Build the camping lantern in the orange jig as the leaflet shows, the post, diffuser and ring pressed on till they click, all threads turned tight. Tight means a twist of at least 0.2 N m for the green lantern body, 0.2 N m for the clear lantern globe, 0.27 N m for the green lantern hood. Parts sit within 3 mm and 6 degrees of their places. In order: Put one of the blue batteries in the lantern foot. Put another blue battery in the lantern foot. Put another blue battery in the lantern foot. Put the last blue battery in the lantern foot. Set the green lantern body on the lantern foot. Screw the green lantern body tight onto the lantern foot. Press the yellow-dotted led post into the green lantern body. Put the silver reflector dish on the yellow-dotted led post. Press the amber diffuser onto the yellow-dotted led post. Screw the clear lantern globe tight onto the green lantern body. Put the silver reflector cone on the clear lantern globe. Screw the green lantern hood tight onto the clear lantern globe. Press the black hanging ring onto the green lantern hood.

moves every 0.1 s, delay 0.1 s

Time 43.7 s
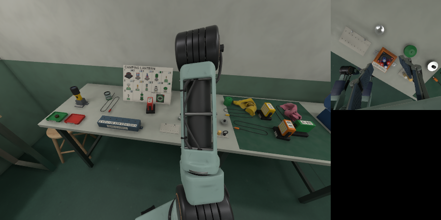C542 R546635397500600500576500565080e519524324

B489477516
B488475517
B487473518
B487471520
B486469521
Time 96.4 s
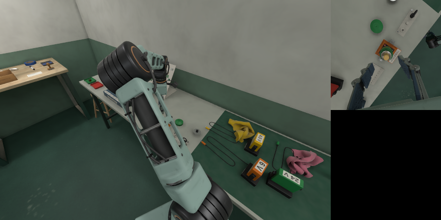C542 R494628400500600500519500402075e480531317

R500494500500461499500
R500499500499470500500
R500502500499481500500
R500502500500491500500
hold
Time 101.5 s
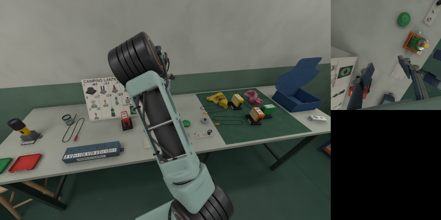C542 R494626400500600500575500434075e487527316

B520537462
B519537462
B519537463
B519535465
B519534465
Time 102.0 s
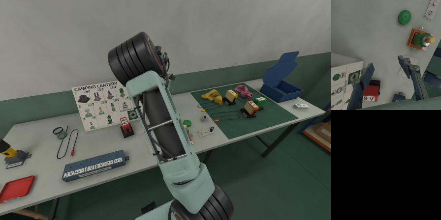C542 R494626400500600500575500434075e487527316

B518533466
B517533467
B516532468
B516530469
B515529471
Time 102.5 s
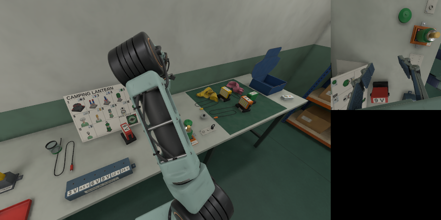C542 R494626400500600500575500434075e487527316

B514527473
B514527473
B514525474
B512524476
B511522478
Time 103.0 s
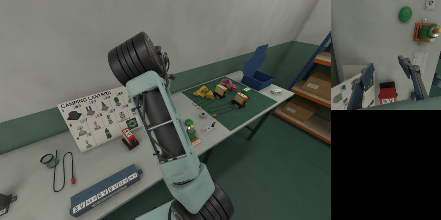C542 R495626399500600500575500434075e487527316

B511521479
B510519481
B509518482
B508516484
B507514486
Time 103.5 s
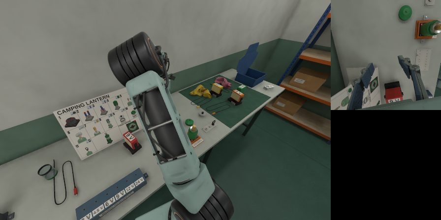C542 R494626400500600500575500434075e487527317

B506512487
B506511489
B505510491
B504508493
B503505494
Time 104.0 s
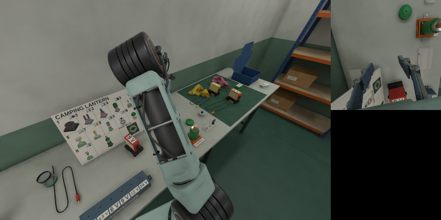C542 R495626399500600500575500434075e487527317

B502504496
B501502498
hold
hold
R494501496500498500500
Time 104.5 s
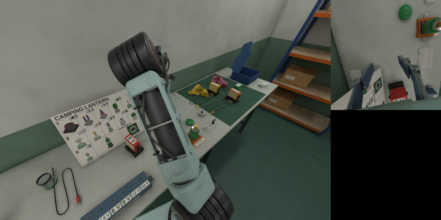C542 R494626399500600500575500434075e486527317

R485501490500495500500
R474503482500490500500
R465505475500487500500
R458505470500485500500
R455506469500484500500
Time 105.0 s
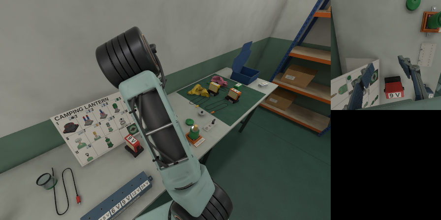C542 R482628390500600500585501447075e484524311

R455506469500483500500
R455506468500483500500
R454506468499484500500
R454507468499484500500e487500483
R454507468500483500500
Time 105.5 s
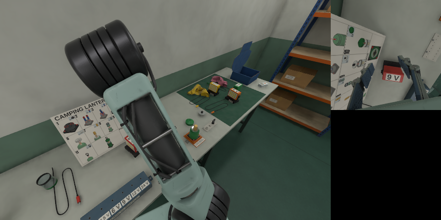C542 R457631373500600500597500476075e479520299

R455506469500483500500
R455506469499483500500
R455507469499484500500
R455506468500484501500
R456506468500484501500
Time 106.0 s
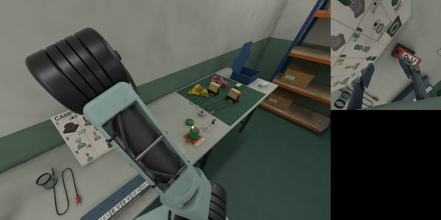C542 R432634356500600500600500508075e473521291

R456506469500484500500
R454507468500483500500
R453507467500483501500
R455507468500483501500e481513490
R455506469500483500500
